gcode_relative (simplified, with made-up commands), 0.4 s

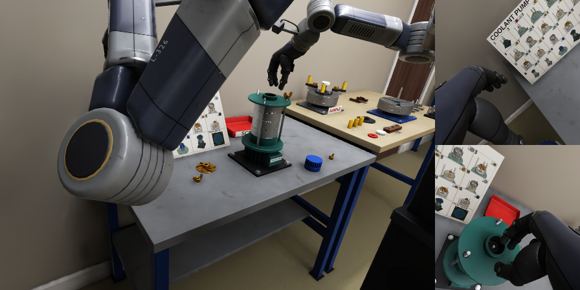R 494 -130 298, 0 0 -100, 100 -8 0, 28, tips 15 25 125, 24 68 125, 6 67 125, -10 40 66, -22 39 60. L 383 329 336, 0 0 -100, -100 0 0, 96, tips 15 12 123, 21 -106 124, 4 -106 125, -13 -107 122, -28 -104 102. Base. Camera -222 424 491, 80 -40 -43, -41 -91 8

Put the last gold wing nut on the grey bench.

T1 G91 G1 X6.7 Y-51.3 Z1.0 A0.0 B-0.1 C-3.0 S27.8
T2 G91 G1 X-0.1 Y-0.3 Z0.1
